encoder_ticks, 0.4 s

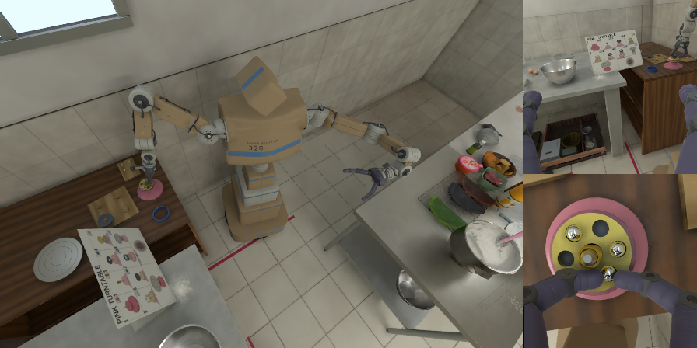R joints 30 134 -97 127 -19 -13 -105, 23 -639 74, 4 -31 -95, -99 -12 0, 8, tips 0 -14 130, 0 11 131. L joints 84 59 -58 62 -84 69 114, 435 291 368, 8 -99 -7, -100 -7 -5, 126, tips 0 75 146, 0 -74 147. Torso joints 497. Base. Camera 786 -300 1235, -48 20 -85, 27 96 7
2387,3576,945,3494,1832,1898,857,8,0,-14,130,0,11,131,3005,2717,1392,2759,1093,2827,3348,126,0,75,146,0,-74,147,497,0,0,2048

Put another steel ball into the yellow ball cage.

2387,3577,945,3495,1832,1899,858,7,0,-15,131,0,11,131,3004,2717,1393,2759,1093,2827,3348,126,0,75,146,0,-74,147,497,0,0,2048
